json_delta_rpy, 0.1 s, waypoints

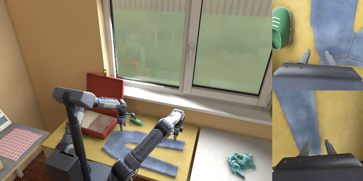R 590 -378 42, 0 0 -100, 100 4 0, 50. L 549 46 41, 0 0 -100, -100 -4 0, 50. Base. Camera -674 -630 1245, 78 35 -52, 39 -92 -3

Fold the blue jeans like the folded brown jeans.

{"right": {"position": {"x": -0.2, "y": 0.2, "z": -7.7}, "rotation": {"roll": -0.2, "pitch": -0.2, "yaw": -0.2}}, "left": {"position": {"x": 0.2, "y": -0.4, "z": -7.4}, "rotation": {"roll": 0.0, "pitch": -0.1, "yaw": 0.2}}, "base": {"forward": -0.3, "left": 0.0, "turn_left": 0.0}}
